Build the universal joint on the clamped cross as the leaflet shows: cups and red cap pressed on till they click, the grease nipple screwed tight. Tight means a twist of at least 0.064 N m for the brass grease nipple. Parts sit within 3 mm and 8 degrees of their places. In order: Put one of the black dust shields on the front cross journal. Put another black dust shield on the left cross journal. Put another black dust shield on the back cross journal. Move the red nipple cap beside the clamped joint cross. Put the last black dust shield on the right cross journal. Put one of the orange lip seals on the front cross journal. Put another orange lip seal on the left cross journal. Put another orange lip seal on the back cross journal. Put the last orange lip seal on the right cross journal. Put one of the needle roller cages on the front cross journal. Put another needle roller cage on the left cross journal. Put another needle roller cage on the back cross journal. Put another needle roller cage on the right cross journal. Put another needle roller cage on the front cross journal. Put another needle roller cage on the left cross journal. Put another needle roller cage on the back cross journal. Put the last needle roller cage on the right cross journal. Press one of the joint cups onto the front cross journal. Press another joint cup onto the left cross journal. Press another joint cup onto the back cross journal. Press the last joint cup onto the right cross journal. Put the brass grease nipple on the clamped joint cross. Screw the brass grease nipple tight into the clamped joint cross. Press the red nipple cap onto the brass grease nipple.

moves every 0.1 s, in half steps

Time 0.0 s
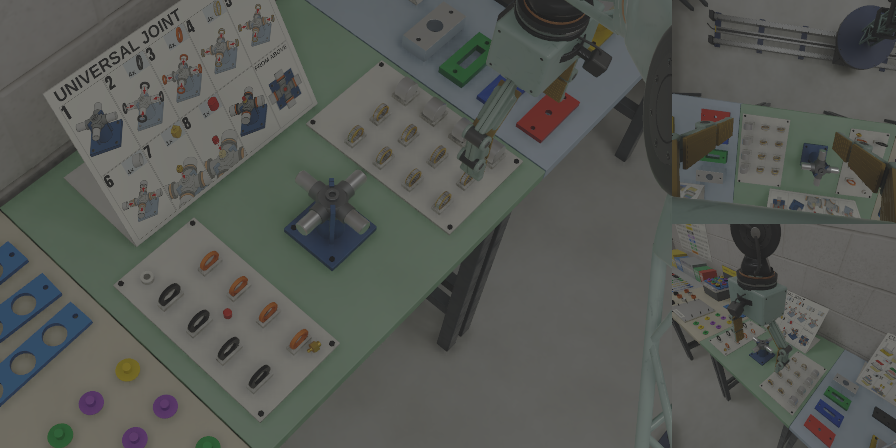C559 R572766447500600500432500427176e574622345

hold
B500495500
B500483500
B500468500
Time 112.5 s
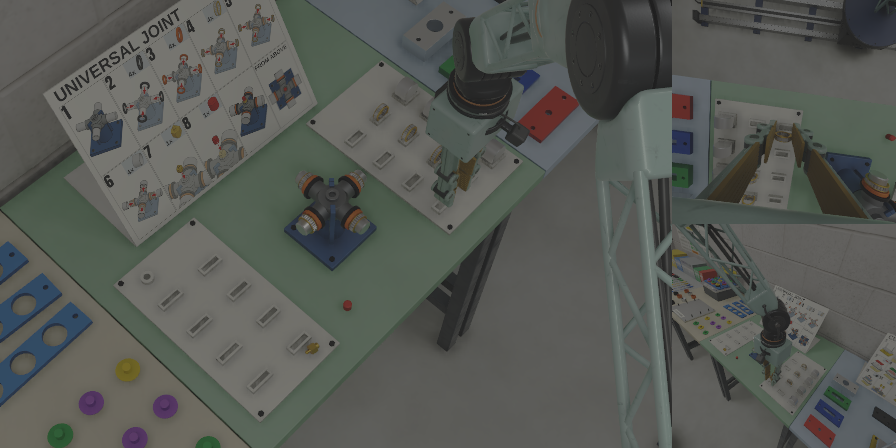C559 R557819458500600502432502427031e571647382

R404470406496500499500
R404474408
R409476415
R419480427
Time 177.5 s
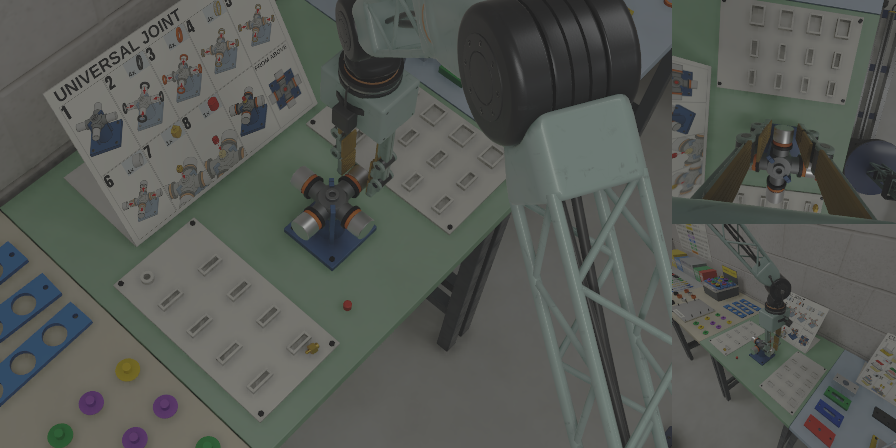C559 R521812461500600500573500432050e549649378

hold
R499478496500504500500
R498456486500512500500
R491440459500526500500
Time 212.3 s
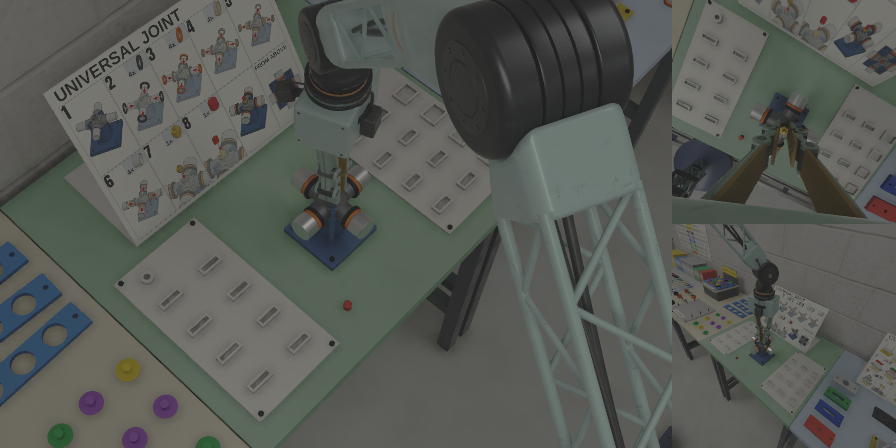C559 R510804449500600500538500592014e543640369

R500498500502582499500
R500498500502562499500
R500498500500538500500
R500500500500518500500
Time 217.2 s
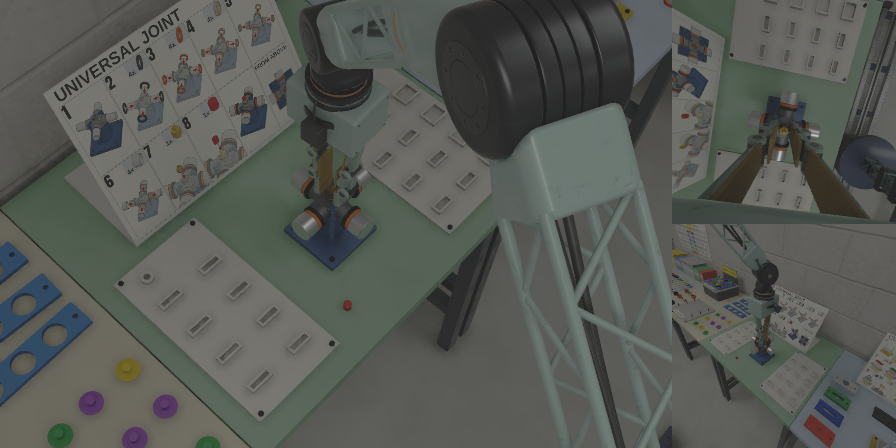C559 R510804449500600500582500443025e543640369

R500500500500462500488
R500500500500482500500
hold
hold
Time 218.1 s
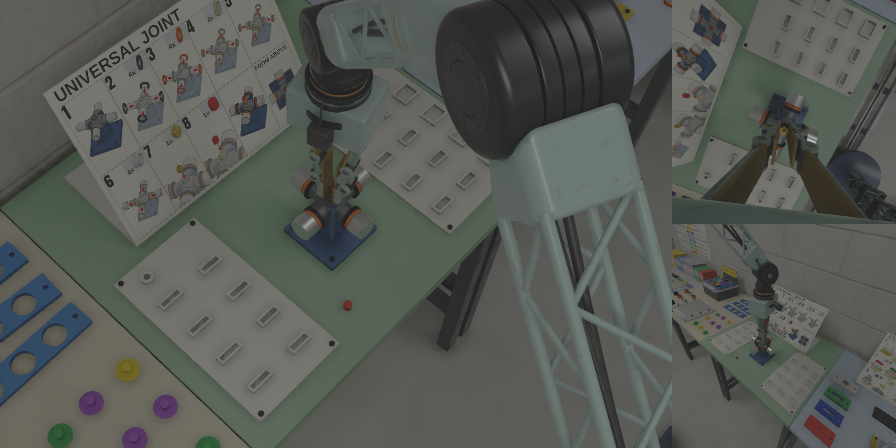C559 R510804449500600500589500455014e543640368

R500500500500560500500
R500500500500576500500
R500500500500584500500
R500500500500584500500
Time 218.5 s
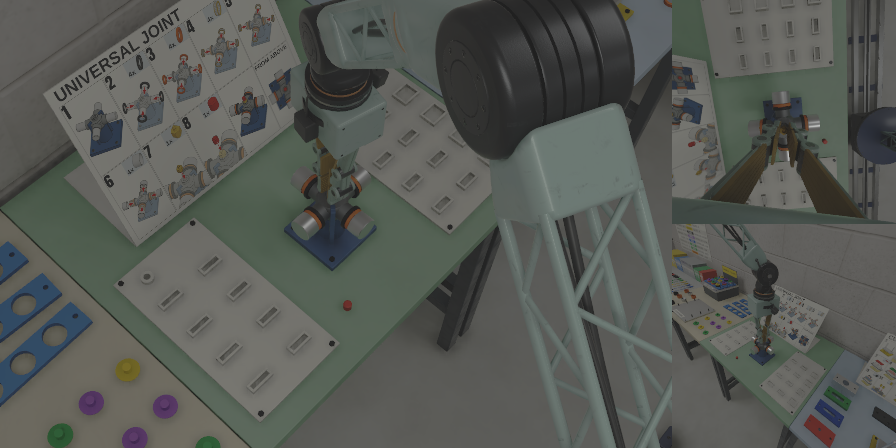C559 R510804449500600500549500413014e543640368

R500500500500584500500
R500500500500584500500
R500500500500586500500
R500500500500586500500
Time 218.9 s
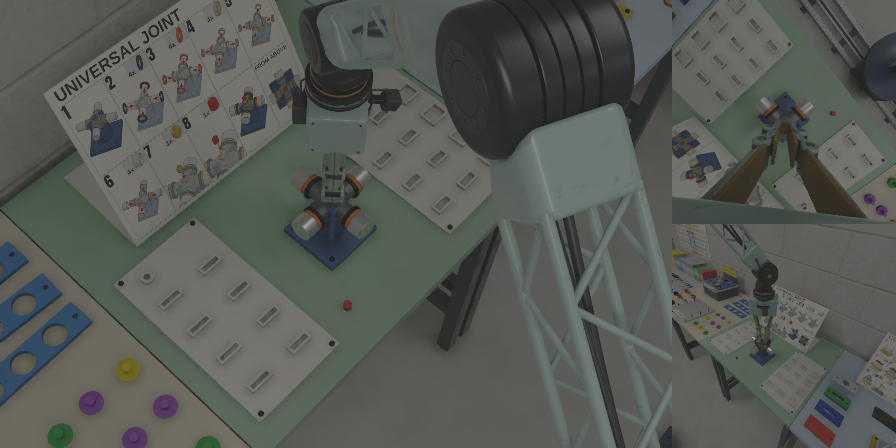C559 R510804449500600500496500400014e543639368

R500500500500584500500
R500500500500584500500
R500500500500584500500
R500500500500584500500
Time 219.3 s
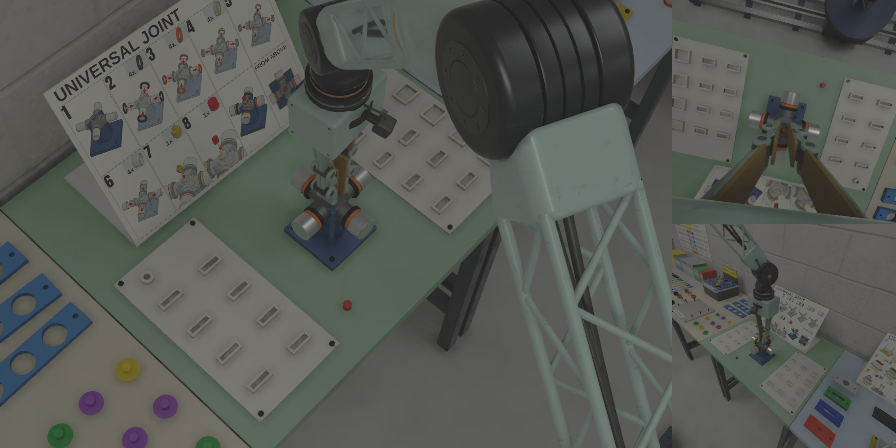C559 R510804449500600500439500421014e543639368

R500500500500584500500
R500500500500586500500
R500500500500584500500
R500500500500584500500
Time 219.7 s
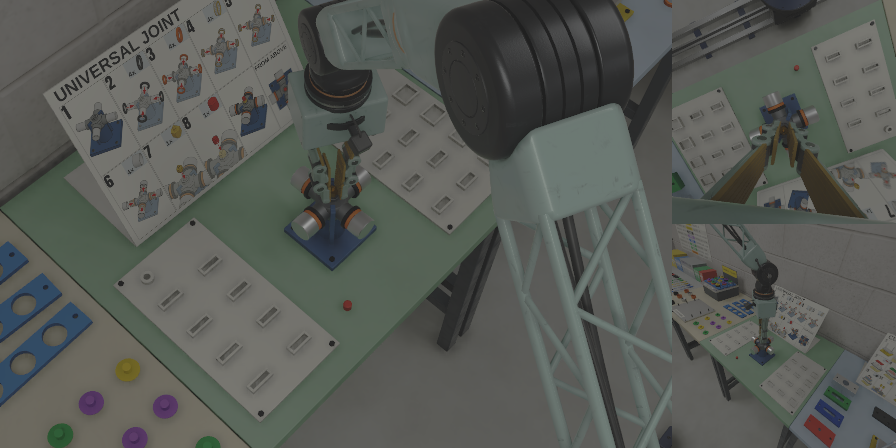C559 R509804449500600500402500479014e543640368

R500500500500584500500
R500500500500586500500
R500500500500586500500
R500500500501584502500
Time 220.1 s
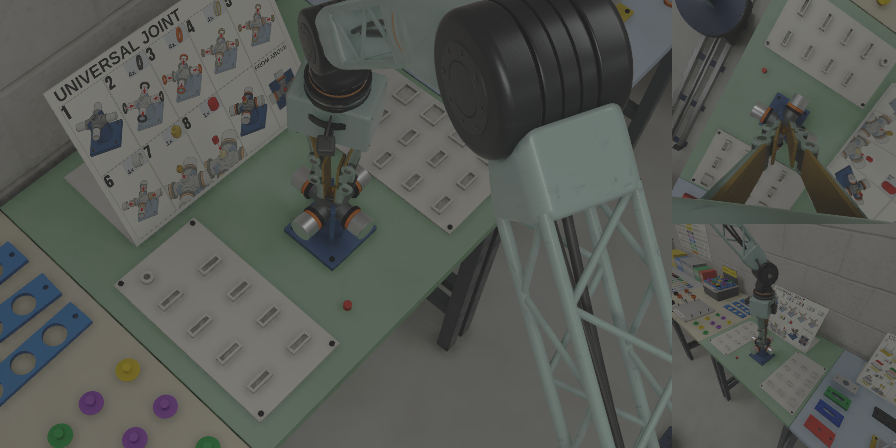C559 R509804449500600500406500533014e543640368

R500500500501584502500
R500500500500584500500
R500500500500584500500
R500500500500584500500
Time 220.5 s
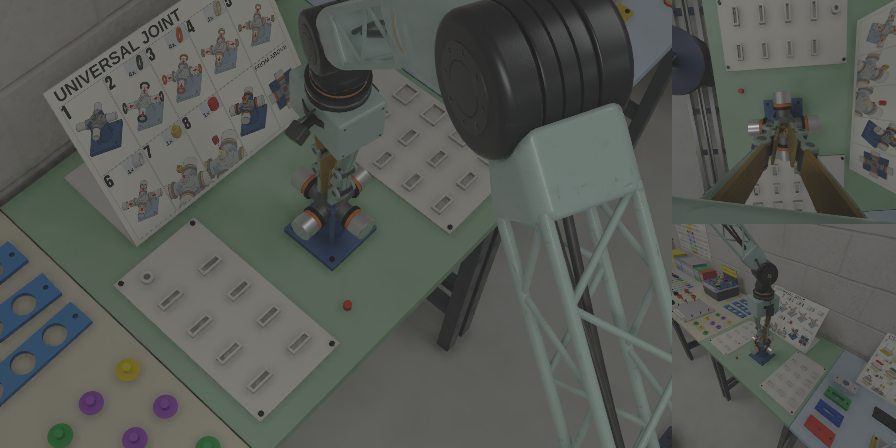C559 R509804449500600500449500586014e543639368

R500500500500586500500
R500500500500584500500
R500500500500584500500
R500498500501584502500
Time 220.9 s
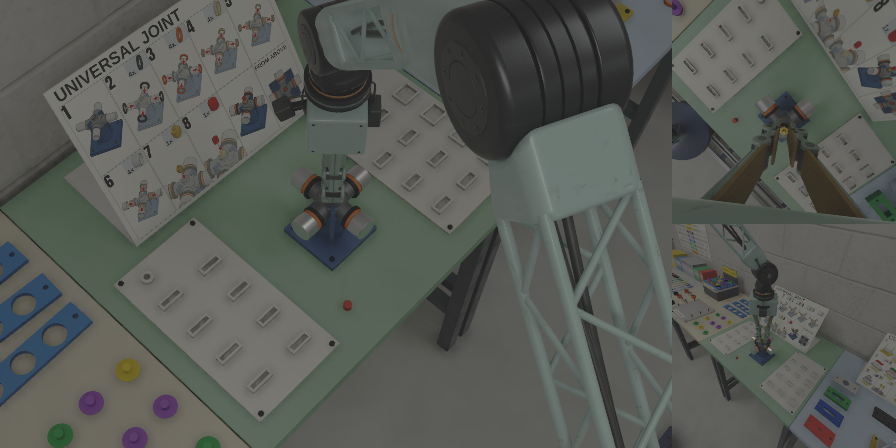C559 R509804449500600500508500600014e542640368

R500498500501584502500
R500498500500584500500
R500500500500584500500
R500500500500582500500
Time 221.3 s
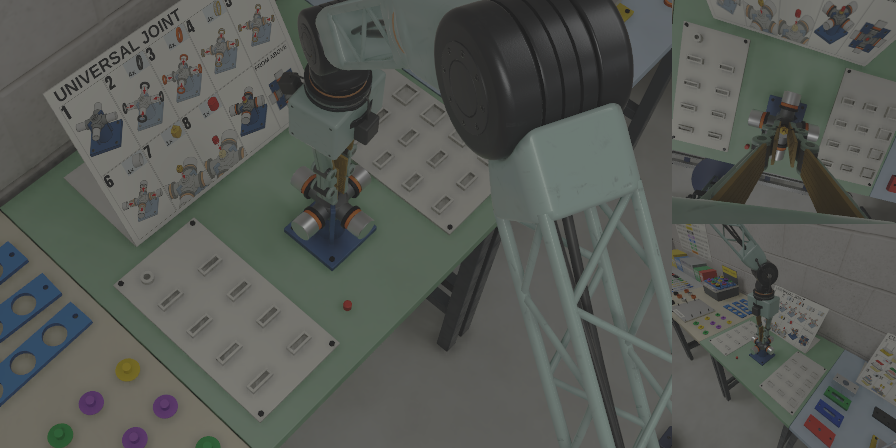C559 R509804449500600500564500576015e543639368

R500500500500562500500
R500500500500538500500
R500500500500518500500
hold
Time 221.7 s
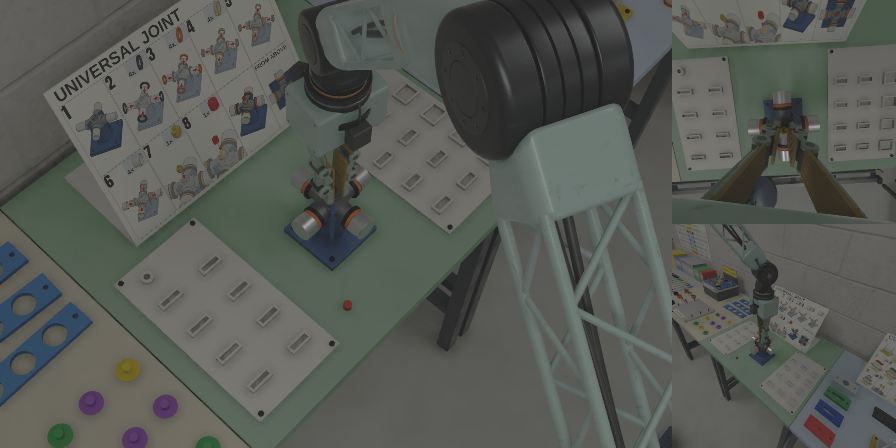C559 R509804449500600500582500558014e543640368

hold
R500500500500500500510
hold
hold
hold
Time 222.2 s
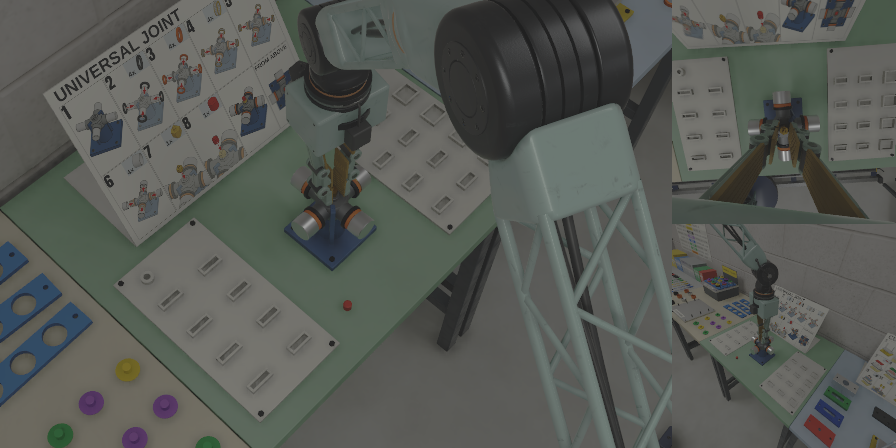C559 R509804449500600500582500557020e543640368

hold
hold
R500500500500496500500
R500500500500482500500
R500500500500464500500
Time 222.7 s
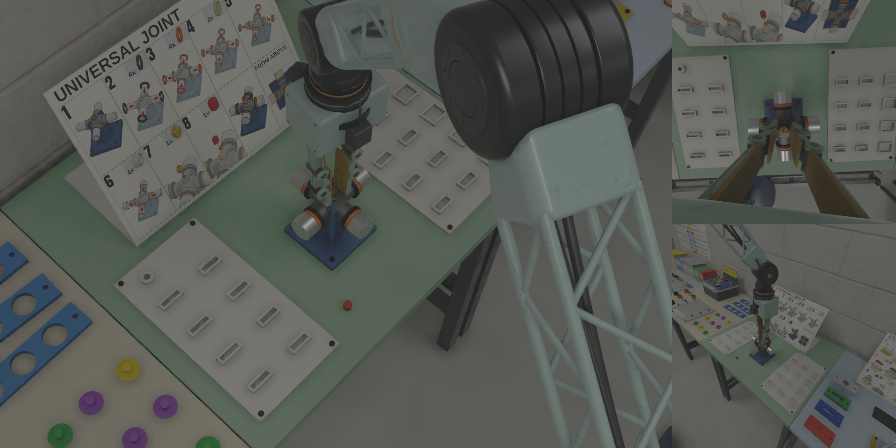C559 R509804449500600500579500562025e543640368

R500500500500442500500
R500500500500426500500
R500500500500420500500
R500500500500418500500
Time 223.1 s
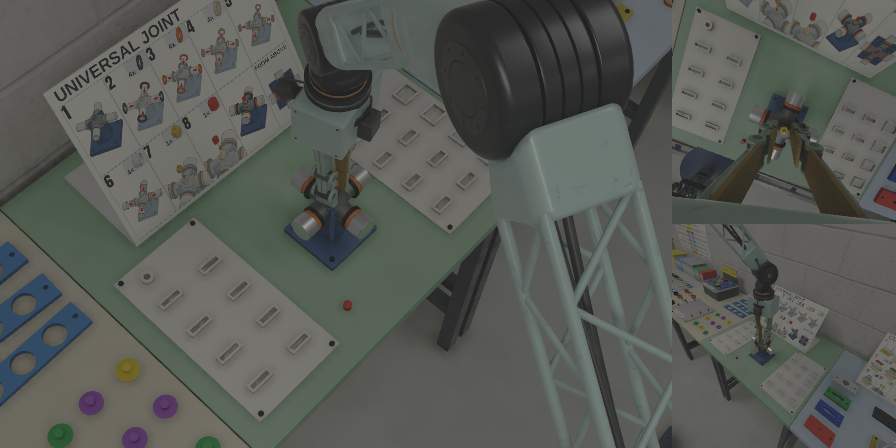C559 R509804449500600500540500592025e543639368

R500500500500418500500
R500500500500418500500
R500500500500418500500
R500500500500418500500
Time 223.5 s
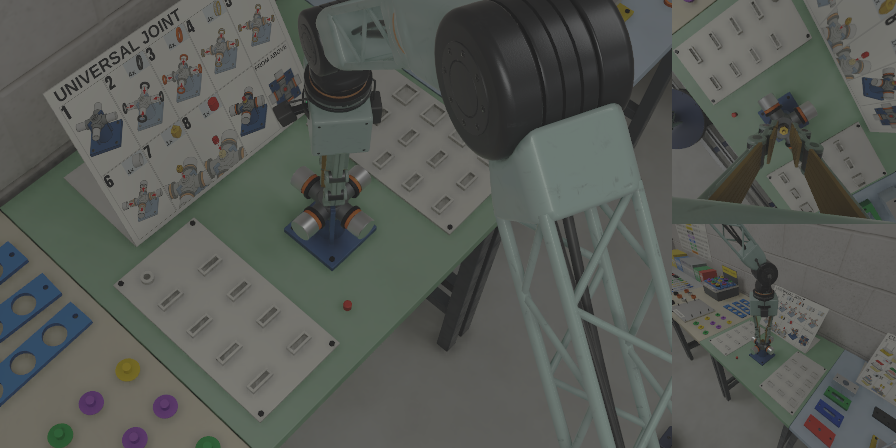C559 R509804449500600500481500598025e543639368

R500500500500418500500
R500500500500418500500
R500500500500418500500
R500500500500418500500
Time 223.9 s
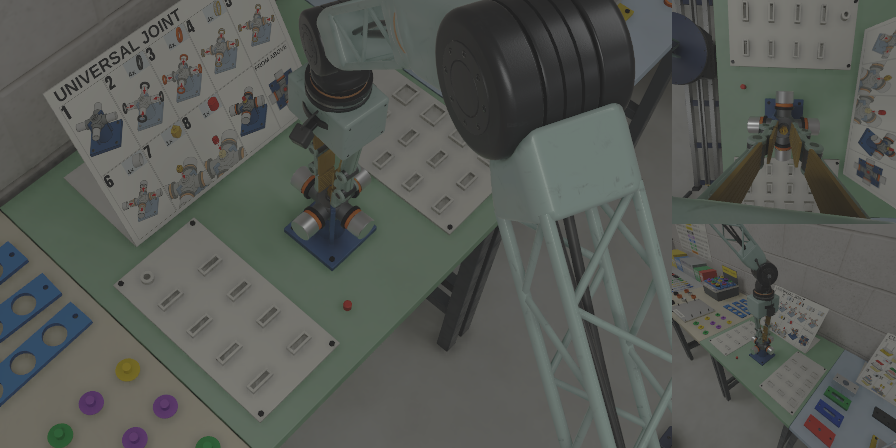C559 R509804449500600500429500570025e543639368

R500500500500418500500
R500500500499418498500
R500500500499418498500
R500502500500418500500
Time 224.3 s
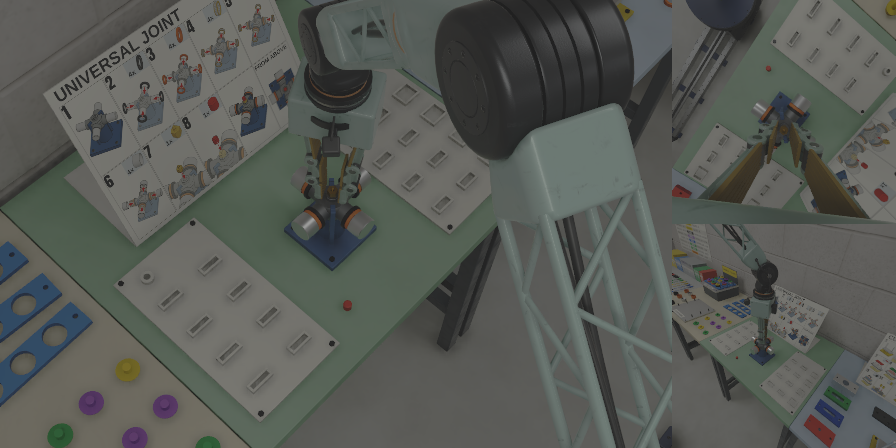C559 R509804449500600500403500524025e543639368

R502502499500418500500
R500500500500418500500
R500500500500418500500
R500500500500420500500
